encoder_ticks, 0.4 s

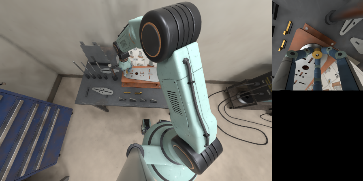R joints -35 40 91 -6 43 37, 437 316 874, 0 1 -100, 100 2 0, 25, tips 0 -22 147, 18 10 148, -17 10 148. Torso joints 276. Base. Camera 29 213 1500, 37 2 -93, 5 -100 0
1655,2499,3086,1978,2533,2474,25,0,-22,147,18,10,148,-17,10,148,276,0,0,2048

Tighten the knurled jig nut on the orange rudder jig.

1655,2501,3085,1978,2534,2665,7,0,-4,139,-2,-1,135,2,-2,136,276,0,0,2048
